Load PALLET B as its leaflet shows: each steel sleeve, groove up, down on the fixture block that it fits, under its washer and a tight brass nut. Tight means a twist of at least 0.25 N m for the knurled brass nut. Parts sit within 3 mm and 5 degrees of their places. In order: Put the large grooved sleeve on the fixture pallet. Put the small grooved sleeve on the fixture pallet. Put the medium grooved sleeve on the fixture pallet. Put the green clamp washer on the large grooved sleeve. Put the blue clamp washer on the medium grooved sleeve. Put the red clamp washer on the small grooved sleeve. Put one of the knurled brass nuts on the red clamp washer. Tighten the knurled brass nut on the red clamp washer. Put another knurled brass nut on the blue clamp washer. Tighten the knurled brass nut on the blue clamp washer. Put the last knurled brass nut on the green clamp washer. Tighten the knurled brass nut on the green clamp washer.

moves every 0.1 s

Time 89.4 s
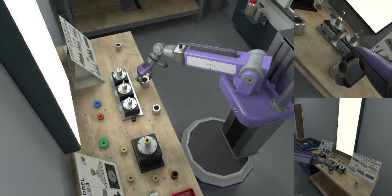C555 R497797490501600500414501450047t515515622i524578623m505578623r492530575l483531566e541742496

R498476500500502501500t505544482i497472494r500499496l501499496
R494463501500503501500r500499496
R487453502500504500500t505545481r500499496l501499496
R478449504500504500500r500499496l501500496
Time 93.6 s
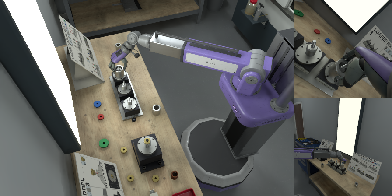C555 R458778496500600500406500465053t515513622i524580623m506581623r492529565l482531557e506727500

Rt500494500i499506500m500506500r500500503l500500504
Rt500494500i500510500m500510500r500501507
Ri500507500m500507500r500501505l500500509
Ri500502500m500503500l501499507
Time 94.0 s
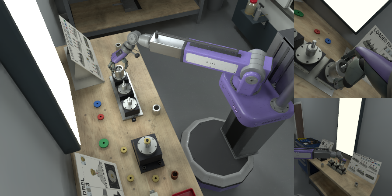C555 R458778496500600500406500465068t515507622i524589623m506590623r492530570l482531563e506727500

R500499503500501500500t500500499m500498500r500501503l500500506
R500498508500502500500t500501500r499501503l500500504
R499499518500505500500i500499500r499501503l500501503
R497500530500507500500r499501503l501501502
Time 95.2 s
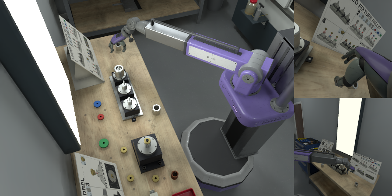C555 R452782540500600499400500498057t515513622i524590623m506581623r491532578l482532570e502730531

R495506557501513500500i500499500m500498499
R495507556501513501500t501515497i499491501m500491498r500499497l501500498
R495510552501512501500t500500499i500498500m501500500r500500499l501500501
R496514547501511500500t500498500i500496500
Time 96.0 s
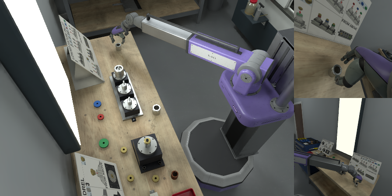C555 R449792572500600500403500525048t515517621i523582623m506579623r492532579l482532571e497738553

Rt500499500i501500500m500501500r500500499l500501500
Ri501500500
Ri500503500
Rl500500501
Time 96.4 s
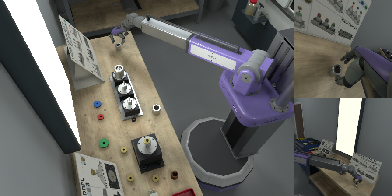C555 R449792572500600499403501526051t515515622i523581623m506580623r492532578l482532570e497739553

hold
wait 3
R500503499
R500509499
R500515499
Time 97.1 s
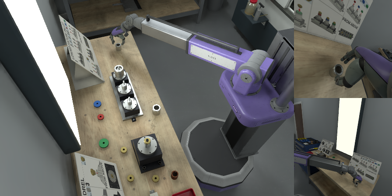C555 R449795572501600499403501526051t515515622i523581623m506581623r492532578l482532570e496740553

R500517499t500501500i500501500m500498500
R500515499t500504500i500498500m500495500
R501512499t500508500i500494500m500492500
R501507499t500510500i500491500m500490500
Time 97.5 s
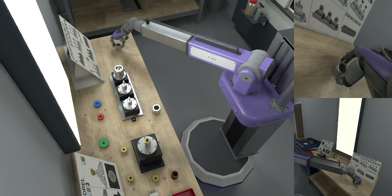C555 R449801571501600499403501526041t515520622i523578623m506574623r492532578l482532570e496746553

Rt500508500i500492500m500489500
Rt500498500i500492500m500493500
Rt500493500i500492500m500501500
Ri500492500m500501499
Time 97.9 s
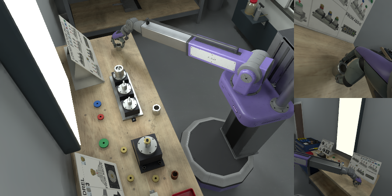C555 R448801571500600500403501526037t515517622i524568624m506571624r492532578l482532570e496747553

R501495499t501512498i500495499m500494498l501500500
R501487499t502529493i499488497m499484495r500499496l501499497
R504479492t504541485i498482494m499478492l502499496
R508474479t503533488m499483493r500499496
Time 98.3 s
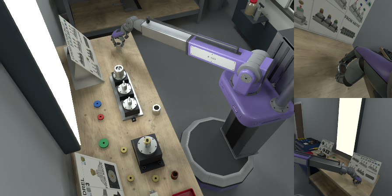C555 R449796570500600500403500526031t515521622i524566623m506568623r492531575l482531567e497743552

R514473465m500483493r500499496l502500496
R519474456t504536485i496481494m500481492r500499496l502499496
R523476452t505540482i496479493m500479491r500499496
R526479450t506544479i496476492m499477489r500499496l501499496
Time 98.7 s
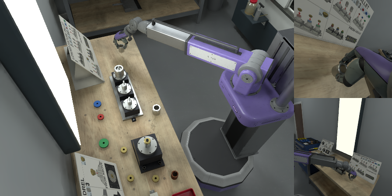C555 R457787553500600500403500526031t515521622i524566623m507568623r492530572l484530563e504735538

R527481450r500499496
R526482449r500499496l500500497
R526483449r500499496
R525482448
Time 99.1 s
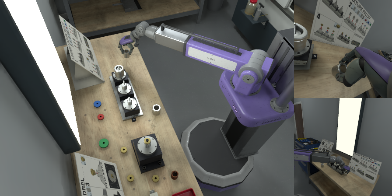C555 R467781534500600500403500526031t515521622i524566623m506568623r492528568l483530559e515730520

R523482448t505543479r500500496l500501498
R520482447t505542480i496476492
R517483447
R514482445t505541481i497477492r500500497
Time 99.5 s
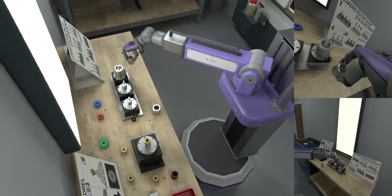C555 R475774513500600500403500526031t515521622i523567623m506568623r492529565l483531557e525724501

R511482445
R508482443
R504482443
R501482444
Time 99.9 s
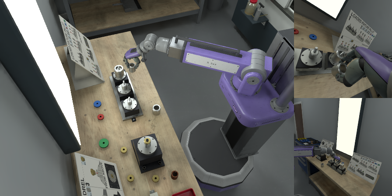C555 R477767491500600500403500526030t515521622i525566623m506568623r492528564l483531556e529719483

R499483444
R497482444
R496483444
R495483443
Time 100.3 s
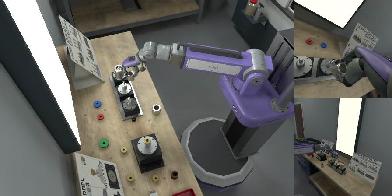C555 R476761469500600500403500526030t515521622i525566623m506568623r492528564l483531556e529714465

R496486443
R497489443
R498496448
R500504456
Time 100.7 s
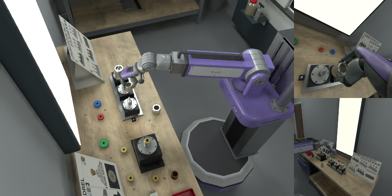C555 R475759448500600500403500526030t515521622i525566623m506568623r492528564l483531556e528711447

R501512470
R502516485
R501514496
R501507500
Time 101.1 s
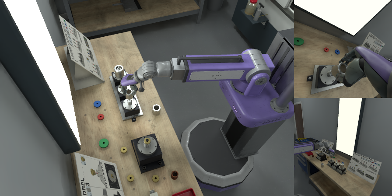C555 R475764442501600500403500526030t515521622i525566623m506568623r492528564l483531556e528715441

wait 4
R501499501
R501499502t506542480i495477492
hold
hold
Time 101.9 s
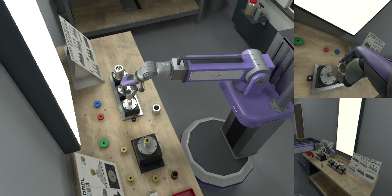C555 R476765442500600500403501526031t515521622i525566623m506568623r492528564l483531556e528716441

hold
R500505501
R500512501
R500519501
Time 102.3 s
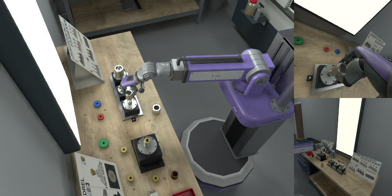C555 R475767442501600500403501526031t516521622i524566623m506568623r492528564l483531556e528718441

R500522501
R500524500
R501523500
R501520500
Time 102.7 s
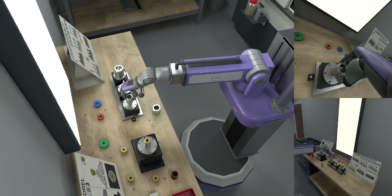C555 R475777442501600500403501526031t516521622i524566623m506567623r492528564l483531556e528725441

R501516501t503534487i497482494m500483492
R501510501t500512497i499494499m500494498r500500499
R501504501t499500500i501500500m500501500r500500499
Rt499499500i501500500r499500500
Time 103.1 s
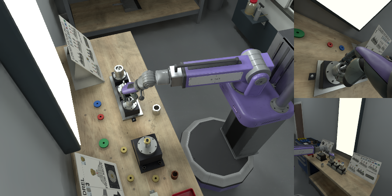C555 R475781442500600500403500526033t516520622i524568623m506569623r493528564l483531556e528729441

Ri499500500m500501500r499500500
Rt499500500i499500500r500500499
Rt500498500i499502500m500503500r500500499
Rt500496500i500507500m500507500r500500503l500500504
Rt500495499i499512499m500510500r500499505l500500505
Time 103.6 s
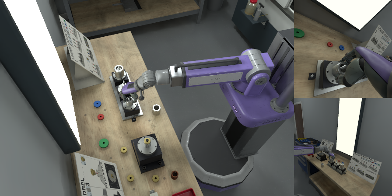C555 R475781442500600500403501526040t516517622i524571623m506573623r492528565l483531557e528729441

Rt499497500i500509500m500507500r499501509l500501510
Rt499500500r499501506l500501506
R500495501500502501500t499499500i500502500m500502500
R501488501500506501500t500496500i500504500m500505500r500501503l500501502
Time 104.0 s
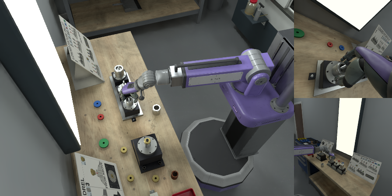C555 R475781442500600500404500526050t515514622i524580623m506580623r491529573l482531565e528729441

R502477500500513500500t500496500i500504500r500501503l500501503
R505467500500521500500
R511464500500528500500r500502503l500500504
R520468499500533500500r500501502
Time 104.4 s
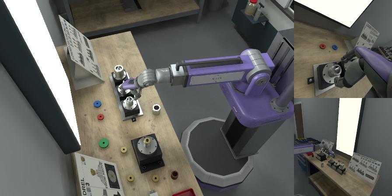C555 R477770442500600500413500549058t515511622i524584623m506584623r491530577l482532568e528720436

R530481498500535499500l500500503
R539498498500535499500
R544513498501534499500
R546524498501534499500
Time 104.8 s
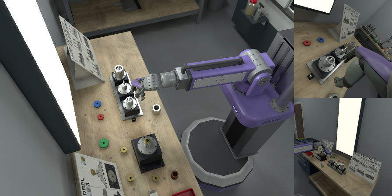C555 R490768441499600499444500583059t515511622i524584623m506584623r492531578l482532570e534718427

R546530498500535499500
R544533498500535499500
R540534498500534499500
R535534498500533499500
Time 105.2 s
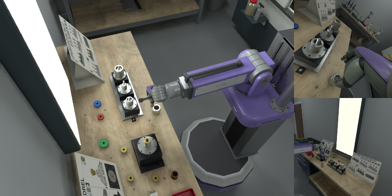C555 R507780440499600500487500599059t515510622i524584623m506584623r492531578l482532570e539728421

R526529499500527499500
R515524500500519498500
R506516501499511498500
hold
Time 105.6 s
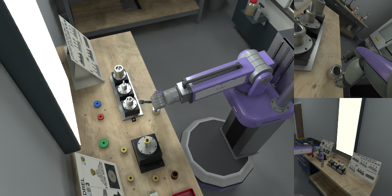C555 R514790440500600500515500599059t515510622i524584623m506584623r492531578l482532570e537736420

hold
R500499500500500500500
hold
hold
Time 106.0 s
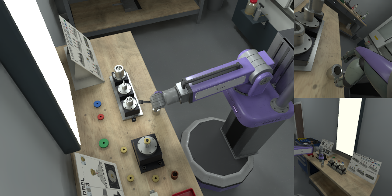C555 R514790440500600500517500599059t515510622i524584623m506584623r492531578l482532570e537736420

R501505500
R501510500
R501516500
R501518501t500502500i500499500m500498500
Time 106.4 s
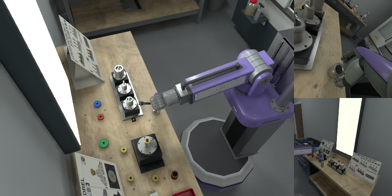C555 R514794440500600500517500599059t515510622i524584623m506584623r492531578l482532570e537739420

R501517501t500506500i500496500m500495500
R500513501t500509500i500492500m500492500
Rt500511500i500490500m500490500
Ri500489500m500489500
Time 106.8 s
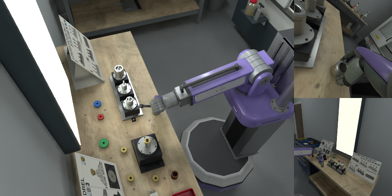C555 R514799440500600500517500599045t515517622i524577623m506577623r492531578l482532570e537744420

Rt500496500i500495500m500496500
Rt501512497i499492499m500493498r500500497l501500499
R500500500t503531489i498485497m500486494r500499496l501499497
R500495500500499500500t505544482i498479495m499480492r500499496l502499496
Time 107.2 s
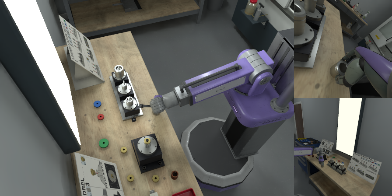C555 R514799440500600500517500599041t514517622i524574623m506573623r492531577l482532569e537744420

R499487501500498500500t505542482i498479495r500499496l502499496
R492475506500494500500t506544480i497473493m499475491r500499496l502500496
R482466513500490500500r500499496l501499496
R471460521500486500500r500499496l501499496
